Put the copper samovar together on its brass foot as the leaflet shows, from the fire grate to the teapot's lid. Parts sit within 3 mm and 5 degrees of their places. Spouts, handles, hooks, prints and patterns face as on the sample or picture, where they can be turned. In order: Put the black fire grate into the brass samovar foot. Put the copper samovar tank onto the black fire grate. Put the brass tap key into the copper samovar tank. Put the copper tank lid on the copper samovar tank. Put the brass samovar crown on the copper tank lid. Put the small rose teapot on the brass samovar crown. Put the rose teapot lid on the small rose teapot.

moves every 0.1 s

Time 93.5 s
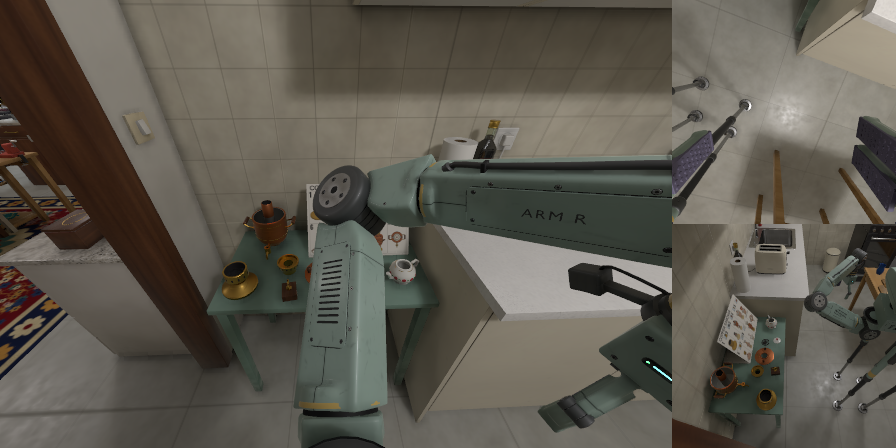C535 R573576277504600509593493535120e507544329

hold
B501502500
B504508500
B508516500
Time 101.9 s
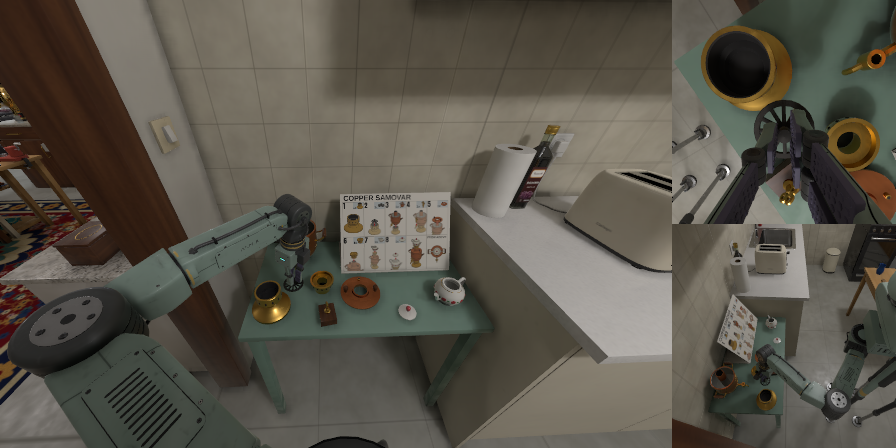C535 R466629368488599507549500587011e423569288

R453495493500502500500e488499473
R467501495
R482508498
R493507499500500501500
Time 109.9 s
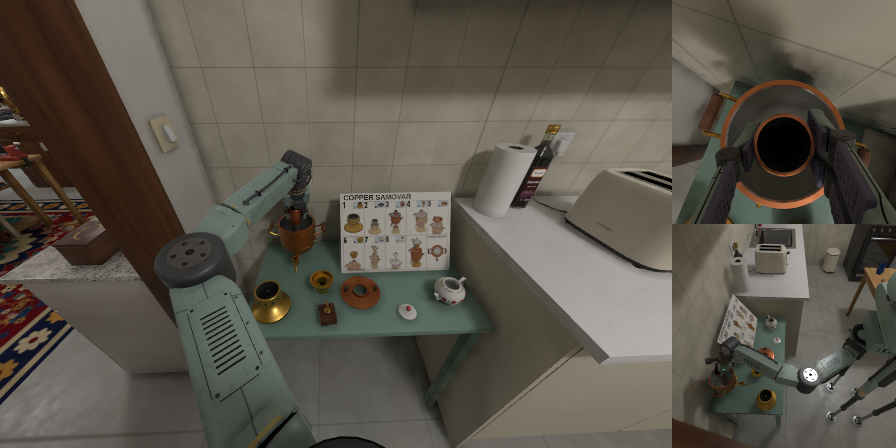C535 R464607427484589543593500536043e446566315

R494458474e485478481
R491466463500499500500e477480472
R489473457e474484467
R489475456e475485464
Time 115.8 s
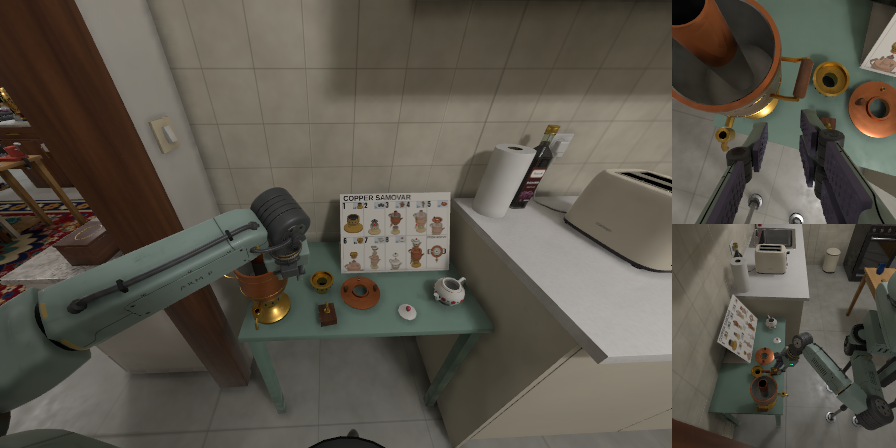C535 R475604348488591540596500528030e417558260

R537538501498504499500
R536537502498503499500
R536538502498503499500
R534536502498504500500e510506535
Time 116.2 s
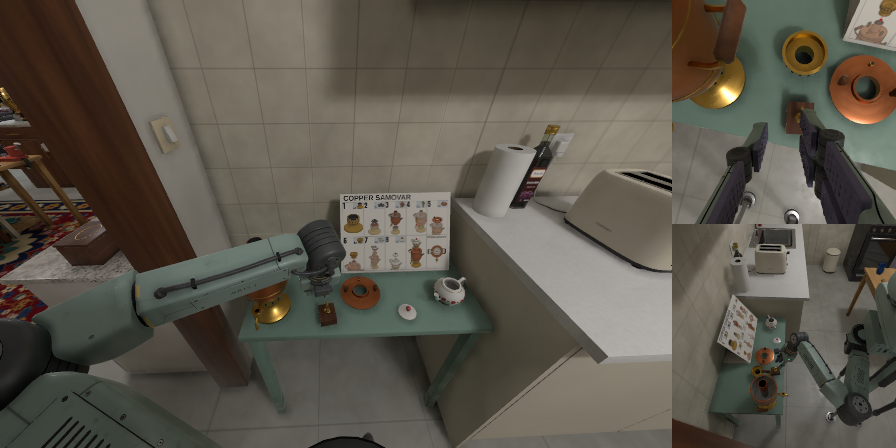C535 R491620348491592538597500524030e419562275

R530533502499503500500
R520526503499502499500
R509519504
R503510503
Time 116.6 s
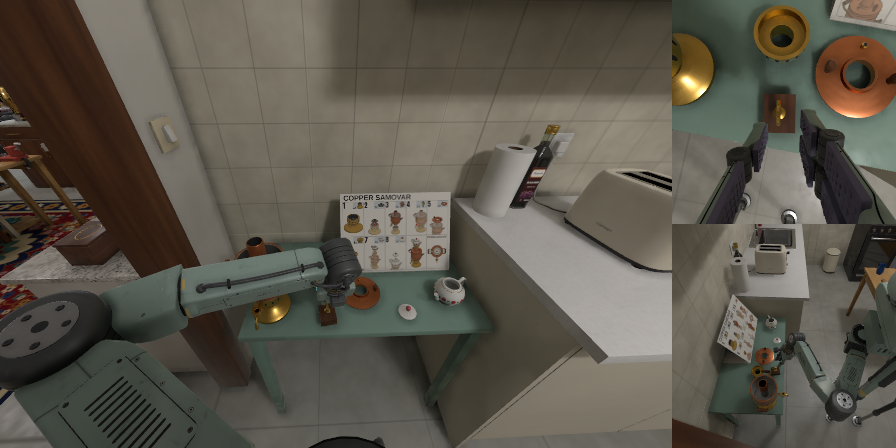C535 R498631350492593537598500521030e423565286

hold
hold
hold
R494508504500501500489
R490517508500502500500
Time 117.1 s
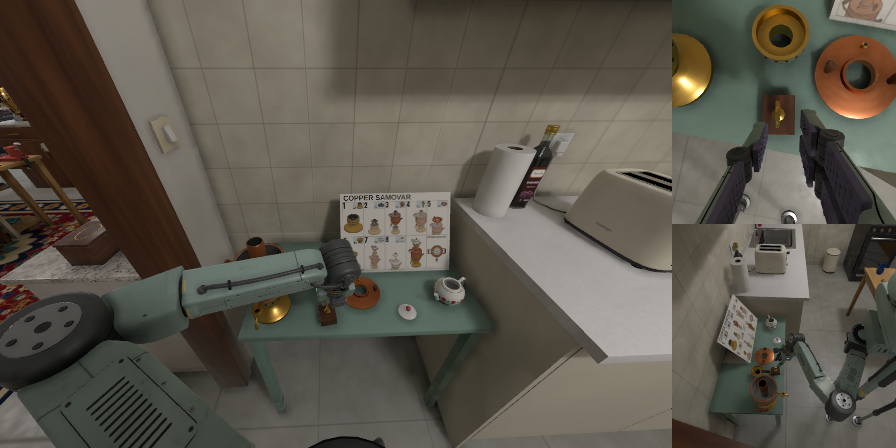C535 R497632351492593537598500520030e422567285

R491523510
R495525510
R498521508
R499515506500500500481
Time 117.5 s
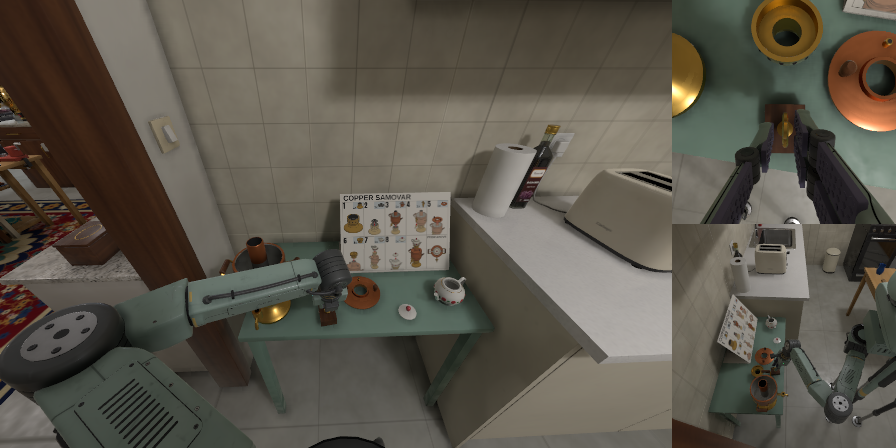C535 R494642355493593537598500519019e422573286

R500507503
R500503501
hold
hold
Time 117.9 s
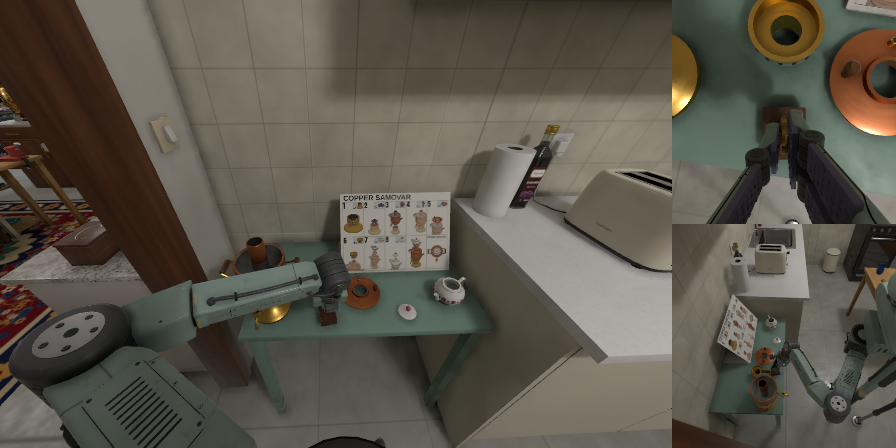C535 R494644356493593537598500519006e422574287

R500489500
R500476500
R500467500e501479496
R499464500
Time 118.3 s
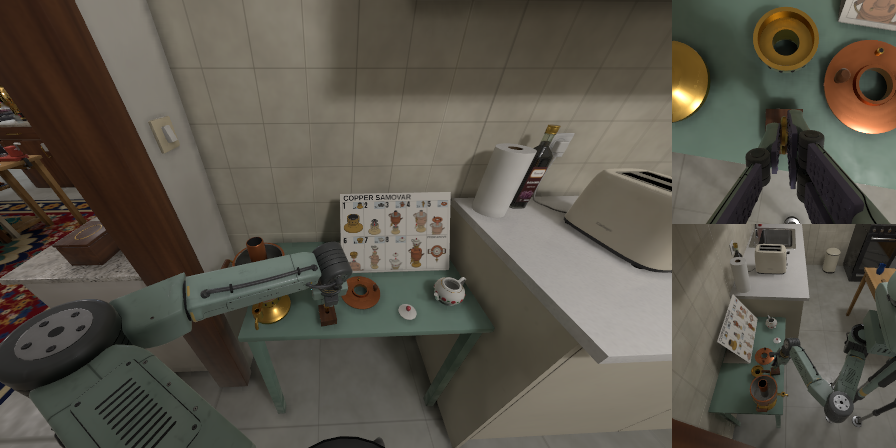C535 R495635356493593537598500519006e422569286

R497465498
R495468494500498500500
R492477491500492500500
R489485489500485500500
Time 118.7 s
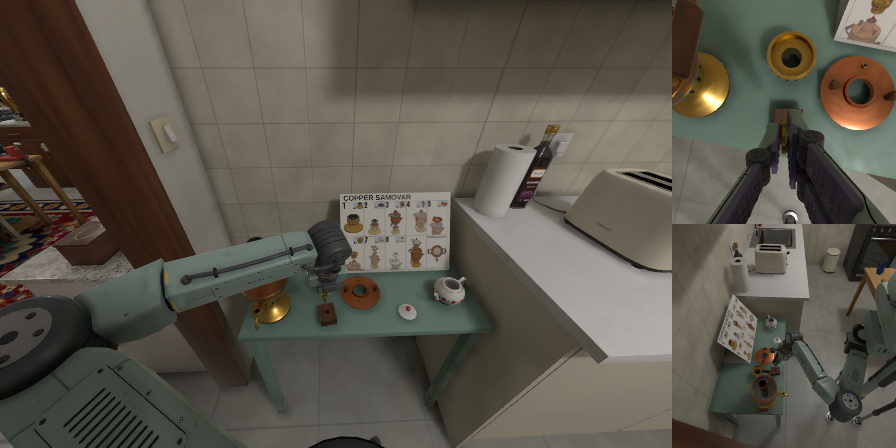C535 R492622353491593536597500524006e422562282

R486491487500482500500e500487492
R485493484500482500500e500488490
R483494482500482500500e499489487
R482494483499481500500
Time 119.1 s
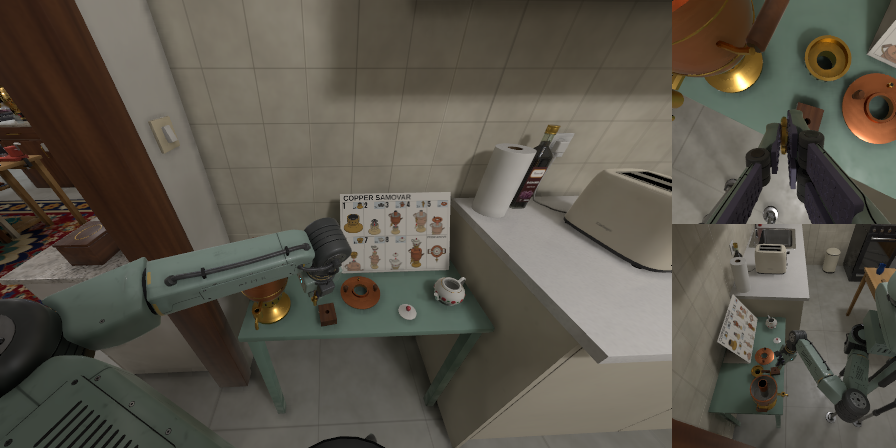C535 R486618347482593533587499549006e421557277

R482494484499481500500
R482494486500481501500
R482494489500482501500
R481494491499482500500
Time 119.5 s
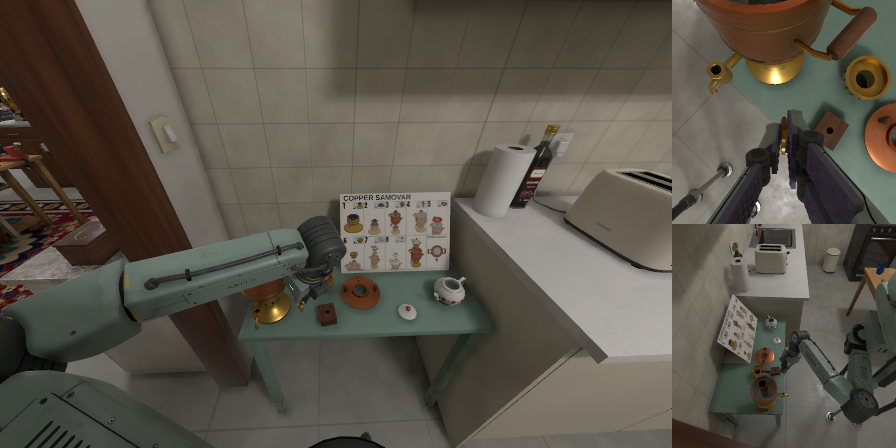C535 R478616340473593526569500572006e421554272

R480494493499481500500
R479494494500481500500e501491491
R478494496500481500500e501490491
R478494499500482500500
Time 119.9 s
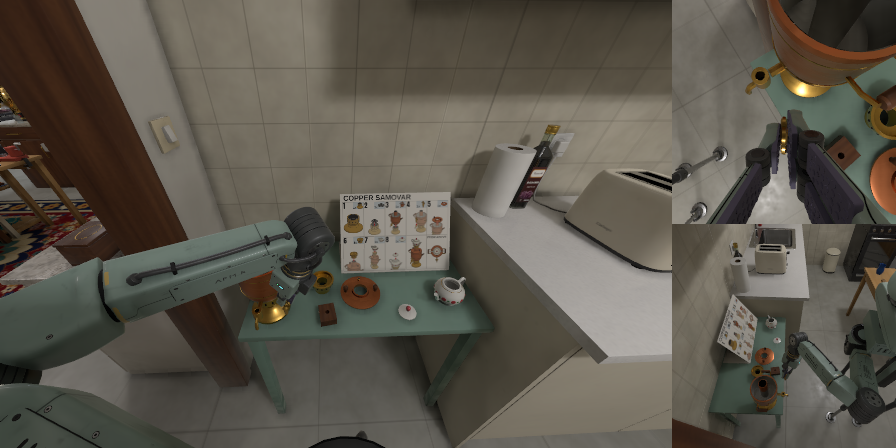C535 R468613338467593517546500589006e420551268

R478494501500482501500
R477494502500482501500
R476493503500482500500
R477494504500482500500
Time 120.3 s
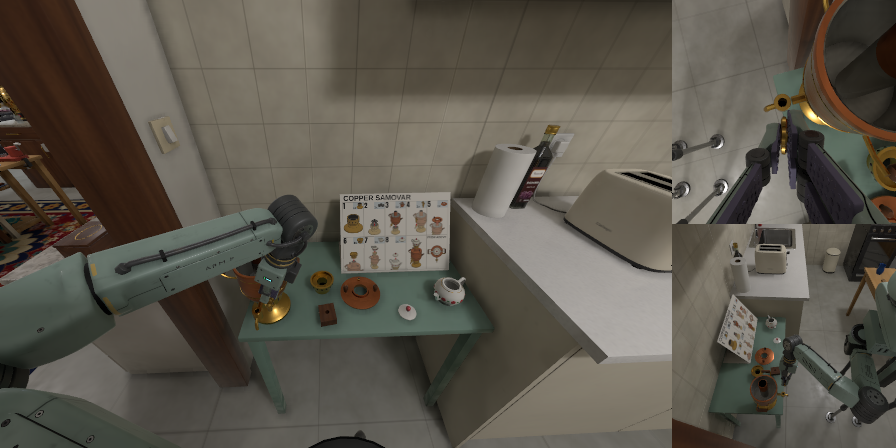C535 R458610339463593508520500598006e421550266

R479495504500482500500e503494500
R482497503500484501500
R486502502500490501500
R493507501500496500500
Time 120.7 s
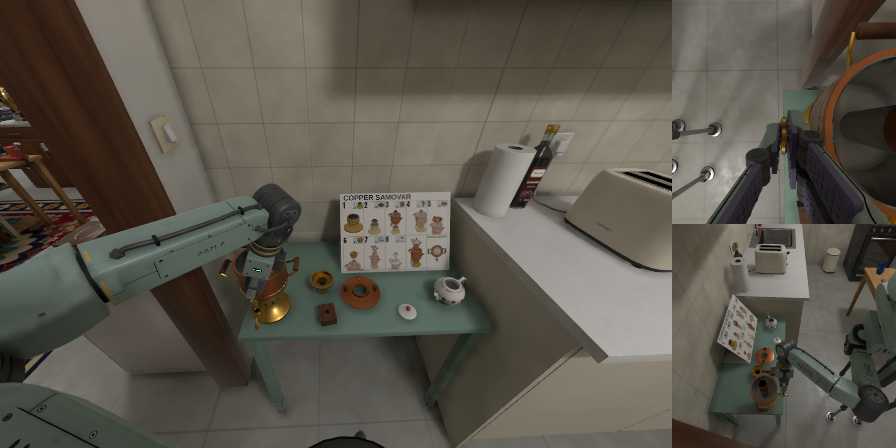C535 R450609340462593499498500600006e421548267

R497506500500498500500
hold
hold
hold
R500502501
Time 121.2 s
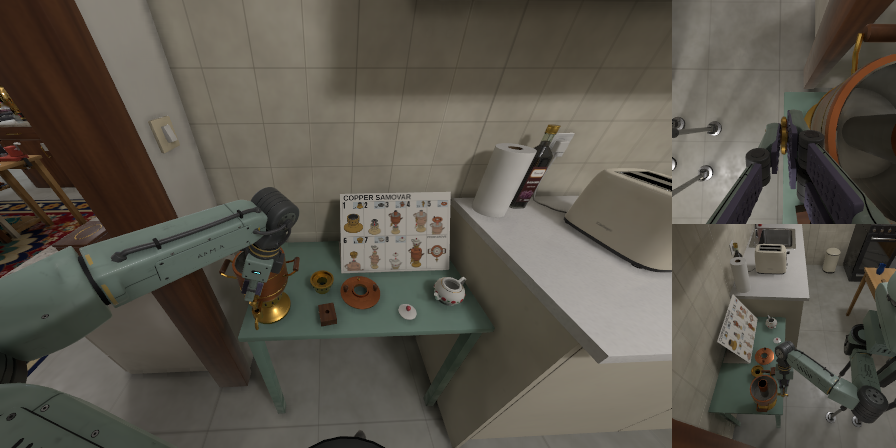C535 R450611340462593498496500600006e421549267

R501504501
R501505501500499500500
R501505501
R500505500
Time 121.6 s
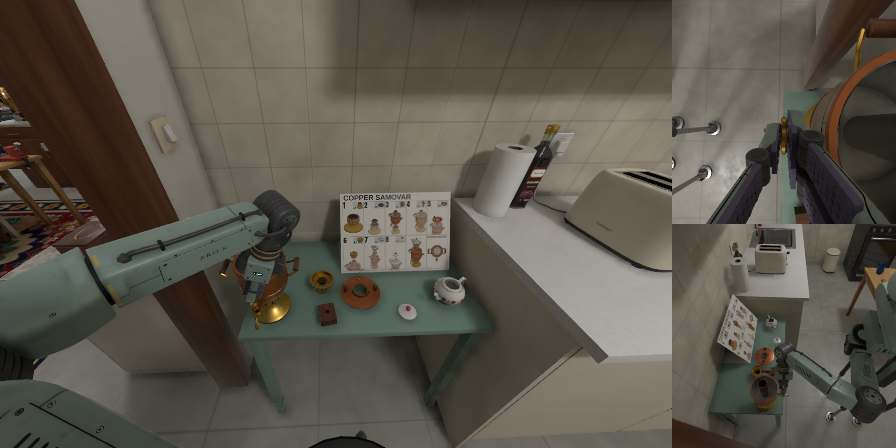C535 R450613340462593498495501600006e421550268

R500505500
R500505500
R500505500
R500505500
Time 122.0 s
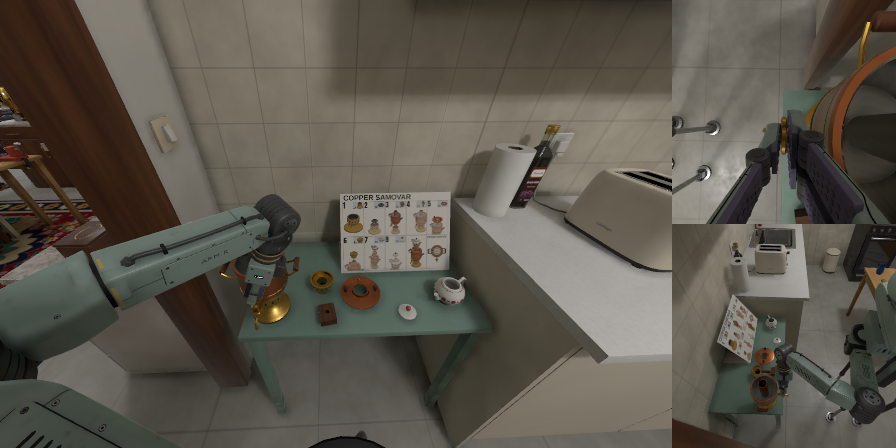C535 R450615340462593498495500600006e421551268

R500505500
R500505500
R500505500
R500505500
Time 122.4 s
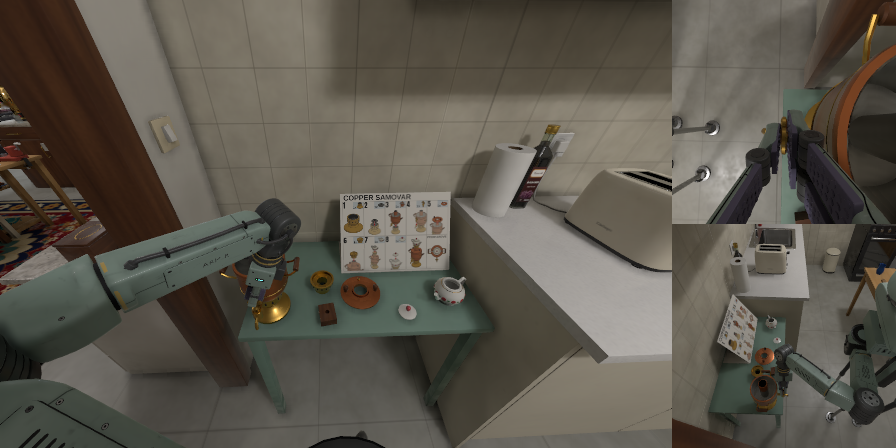C535 R450617340462593498495500600006e420552269

R500505500e500499500
R500505500
R500505500
hold
